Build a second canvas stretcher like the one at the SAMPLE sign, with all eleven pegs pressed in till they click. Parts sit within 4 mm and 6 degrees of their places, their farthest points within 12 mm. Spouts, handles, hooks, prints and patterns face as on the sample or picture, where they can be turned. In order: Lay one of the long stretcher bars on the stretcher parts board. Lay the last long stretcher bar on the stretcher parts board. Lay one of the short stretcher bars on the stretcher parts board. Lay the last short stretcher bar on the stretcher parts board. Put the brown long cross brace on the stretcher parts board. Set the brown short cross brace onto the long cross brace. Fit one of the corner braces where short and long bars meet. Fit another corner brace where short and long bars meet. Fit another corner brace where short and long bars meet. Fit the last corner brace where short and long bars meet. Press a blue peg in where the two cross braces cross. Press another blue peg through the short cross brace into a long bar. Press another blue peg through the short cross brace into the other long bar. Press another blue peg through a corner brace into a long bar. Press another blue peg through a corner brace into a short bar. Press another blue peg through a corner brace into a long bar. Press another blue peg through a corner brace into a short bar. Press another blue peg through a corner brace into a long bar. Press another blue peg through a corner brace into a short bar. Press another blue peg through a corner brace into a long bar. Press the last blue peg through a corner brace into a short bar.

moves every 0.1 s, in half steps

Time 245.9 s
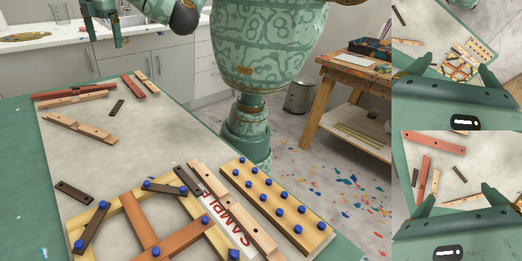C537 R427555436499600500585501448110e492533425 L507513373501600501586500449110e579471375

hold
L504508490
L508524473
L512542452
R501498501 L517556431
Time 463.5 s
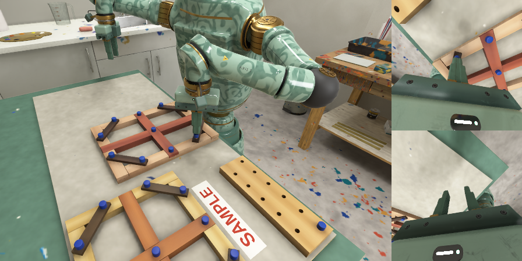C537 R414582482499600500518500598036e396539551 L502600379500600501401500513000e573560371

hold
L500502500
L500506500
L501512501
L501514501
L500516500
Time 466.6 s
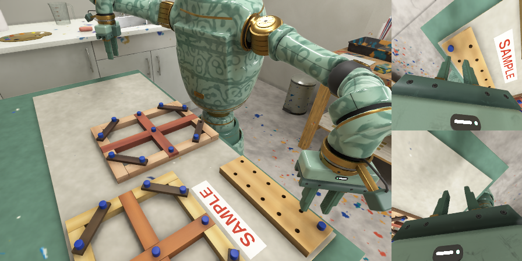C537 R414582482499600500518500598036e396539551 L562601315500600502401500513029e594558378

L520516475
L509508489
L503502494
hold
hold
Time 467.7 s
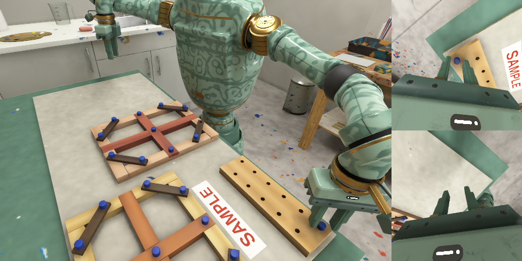C537 R414582482499600500517500598036e396539551 L565606311500600501401500513029e592560378

hold
L500502500
hold
L500500500500500500471
hold
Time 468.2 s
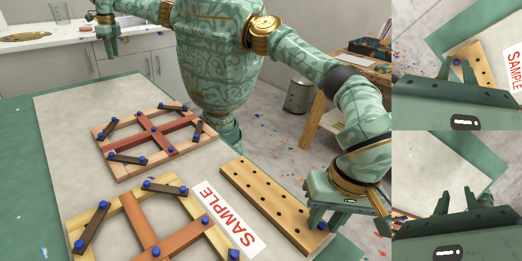C537 R414582482499600500518500598036e396539551 L565608311500600501401500513015e592560378

L501498501
hold
hold
hold
L500482500
L500460503
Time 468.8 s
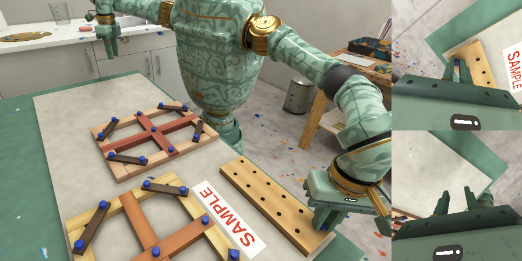C537 R414582482499600500518500598036e396539551 L565606311500600501401500513014e592560377

L497444508
L493440515
L472460540
L452484571
L443496588
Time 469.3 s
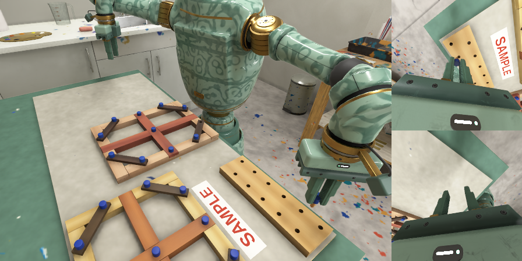C537 R414582482499600500518500598036e396539551 L559595320501600500401501513014e597556379

L440500594
L442502592
L440502591
L440502591
L440502591
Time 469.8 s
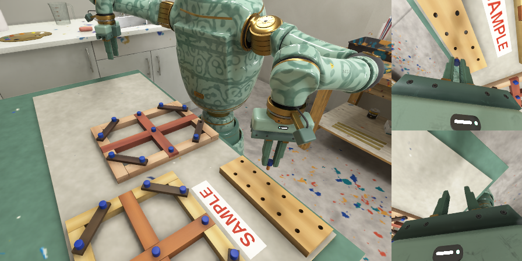C537 R414582482499600500518500598036e396539551 L543595344501600500401501513014e603554383

L440502591
L439502589
L439500589
L439500592
L439500592
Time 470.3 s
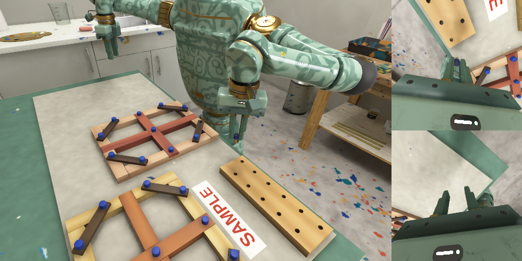C537 R414582482499600500518500598036e396539551 L526595369501600500401501513014e597556379

L437502591501500501500
L437502591
L439500589
L447506581
L456512567
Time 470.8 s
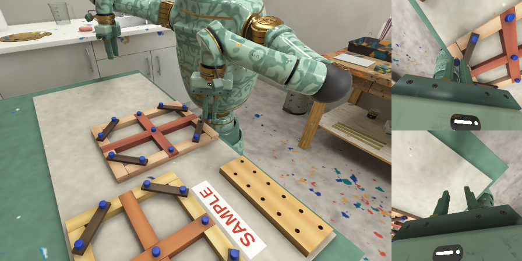C537 R414582482499600500518500598036e396539551 L511596393501600500401501513014e578557372

L468514547
L481514529
L491510514501500501500
L497504506
hold
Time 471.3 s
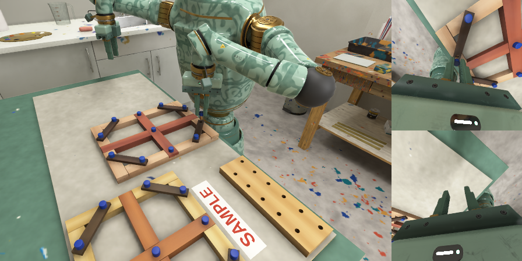C537 R414582482499600500517500598036e396539551 L506599400500600501401500513014e571559371

hold
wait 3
L500502500
L500506500
L500508500
L500508500
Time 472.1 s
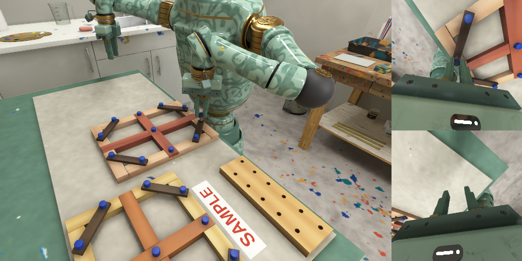C537 R414582482499600500518500598036e396539551 L505600400500600501401500513014e571560371

L500508500
L500510500
L501510501
L501508501
L501508501
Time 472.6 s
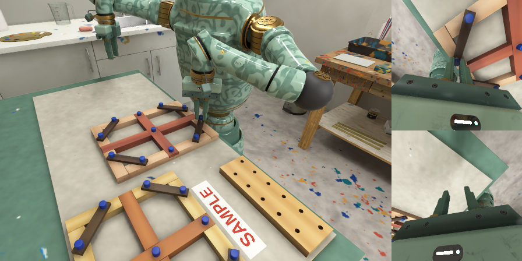C537 R414582482499600500518500598036e396539551 L505602400500600501401500513014e571562371

L501510501
L500512500
L500512500
L501510501
hold
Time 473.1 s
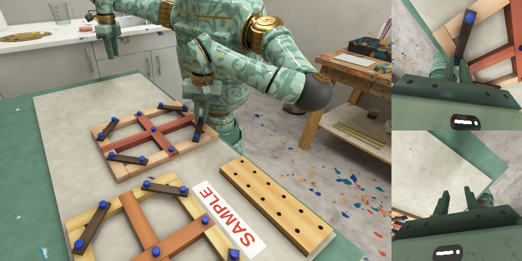C537 R414582482499600500518500598036e396539551 L505604400500600500401500513014e571563372

hold
L500500500500500500500
hold
hold
hold
L500500500500500500510
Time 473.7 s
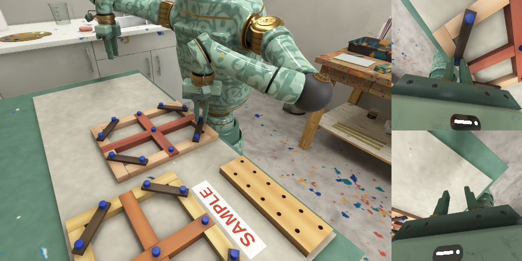C537 R414582482499600500518500598036e396539551 L505604400500600500401500513018e571563372

L500500500500500500508
hold
L501494501
L503486503
L501482501
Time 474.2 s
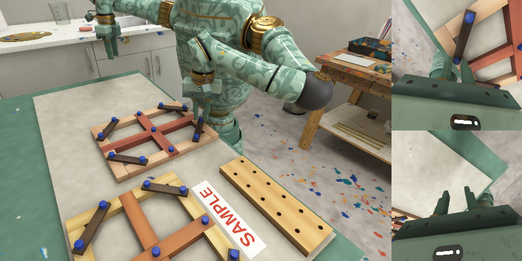C537 R414582482499600500518500598036e396539551 L506602400500600500401500513022e571562371

L501484501
L501490501
hold
hold
L500498500501500499479
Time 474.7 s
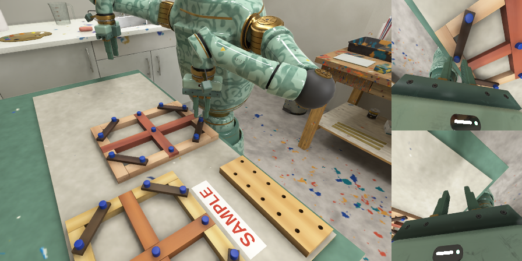C537 R414582482499600500518500598036e396539551 L506601400500600501401500513020e571561371

hold
hold
L501500501
hold
L501506501
L500512500
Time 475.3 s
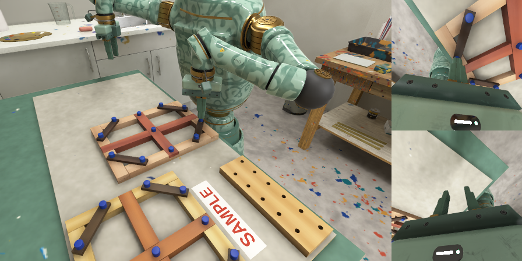C537 R414582482499600500518500598036e396539551 L506602400501600501401500513000e571561371

L500516500
L500518500
L500524500
L500524500
L500524500
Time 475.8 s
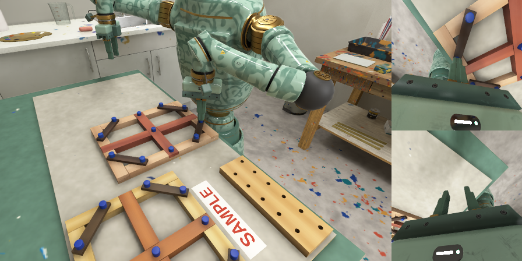C537 R414582483499600500518500598036e396539551 L506603400500600500401500513000e571562371

hold
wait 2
L501504501
L506484497501500499540
L526464478500500500540
L549452459499500501532
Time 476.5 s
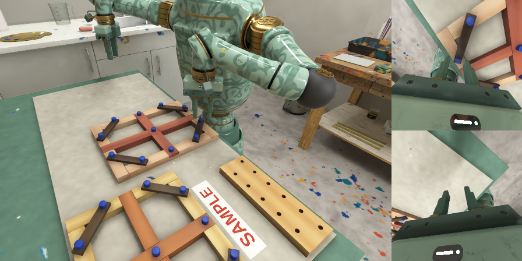C537 R414582482499600500518500598036e396539551 L508599398501600501401501513040e574559371

L565458446
L571466438
L571470438
L569470439
L562474446
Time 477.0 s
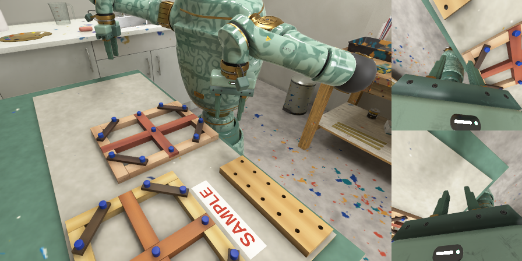C537 R414582482499600500518500598036e396539551 L526590381500600501401499513050e597552379

L553478454
L537484467
L523490478
L512496489
hold
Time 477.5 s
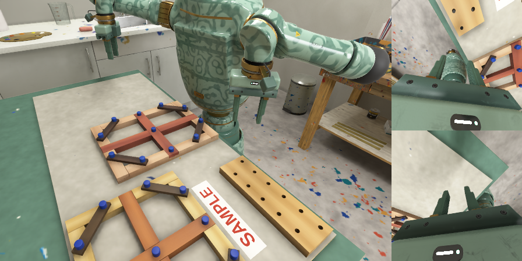C537 R414582482499600500518500598036e396539551 L535586373500600501401500513050e605550384

hold
hold
hold
hold
hold
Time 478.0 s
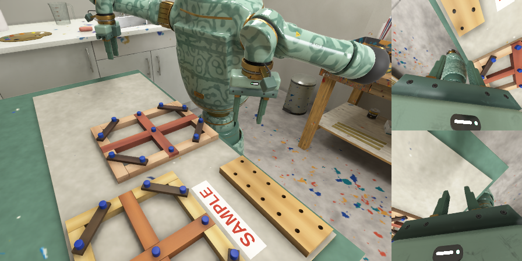C537 R414582482499600500518500598036e396539551 L535586373500600501401500513050e605550384

hold
hold
hold
hold
hold
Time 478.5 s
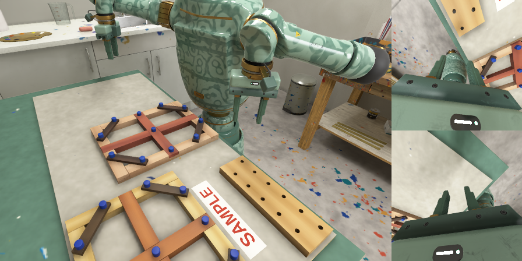C537 R414582482499600500518500598036e396539551 L535586373500600501401500513050e605550384

done
